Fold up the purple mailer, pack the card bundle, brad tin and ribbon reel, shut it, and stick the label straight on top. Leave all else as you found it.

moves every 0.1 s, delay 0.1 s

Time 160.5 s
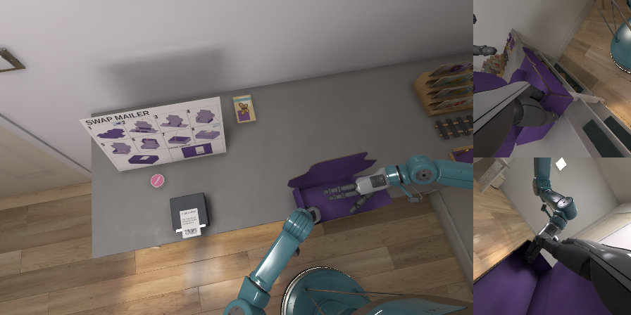C568 R589723305463593509409466475040t573587584i526637603m504647609e694670287 L552744290473593527406481473005t515445622i521425625m504425624e502701215

Rt497499503i499473515m500484512
Rt498487514i496423511m500434523
Rt489476521i494408473m501397492
Rt478469521i496437447m501412447
Rt478477512
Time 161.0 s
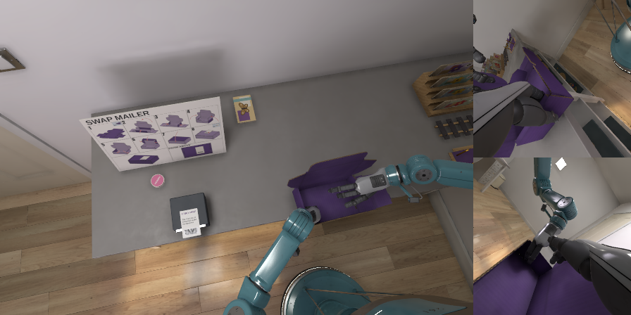C568 R589723305463593509409467475000t556589590i523563610m504583624e694670287 L552744290473593527406481473005t515445622i520426625m504426624e502701215

Rt486488506m500492469
Rt496495501i500500494m500500492
Rt499497500m500501495
R495502500 Lt505478488i500524493m500509497
R482505499 Lt505480490i500522494m500508498
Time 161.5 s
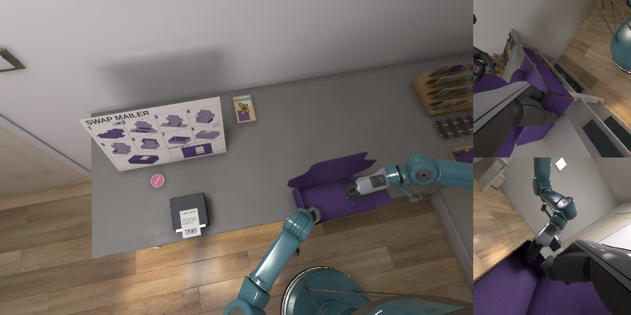C568 R589723305463593509409466475000t536567602i521542564m505540567e694670287 L552744290473593527406481473005t515445622i520426625m504426624e502701215

R467509498e469503509 Lt504482491i500521494m500507498
R455512498t499500500e457505510 Lt504483492i499520495
R449515498e450508507 Lt503483492i499519495m500506498
R447517498e447512503
R453518497e452514498 Lt503483492
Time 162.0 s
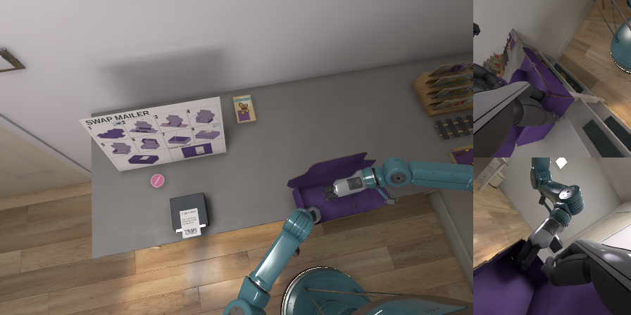C568 R571728305463593508409467475000t535565602i521542563m505540564e676673291 L552744290473593527406481473006t516447623i521427625m504426624e502701215

R467521496e465515495
R481520497501500501500e479515493
R494518498e491514494 Lt503484492
R501514500e498511496 Li500518495
R504513501
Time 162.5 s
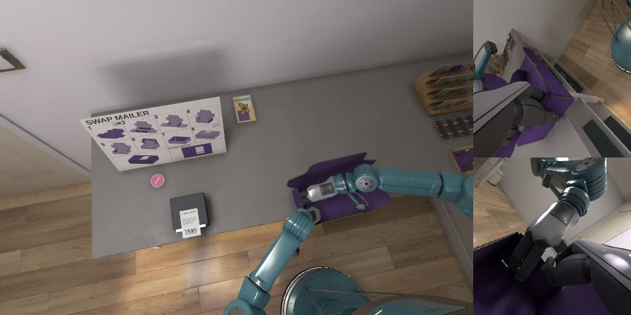C568 R556737304463593509409466474000t535565602i521542563m505540564e660680289 L552744290473593527406481473006t515447623i521427625m504426624e502701215

R504515501
R504516501
R504517500
Rt499495507
Rt499493508
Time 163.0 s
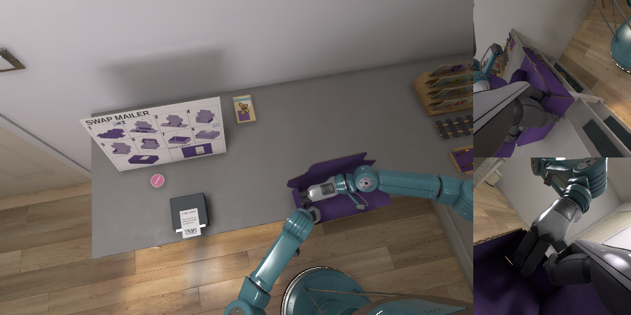C568 R556740304461592508410464475000t534570595i521543563m505540564e661684288 L552744290473592527406481473005t515447623i522428625m504427623e502701215

Rt499492510
Rt499491511
Rt499490512
R503516500502499497500t499489513i499500499 Lt503488495i499514497m501503500
R504518500t499488514 Lt502491497i499511498m501502500
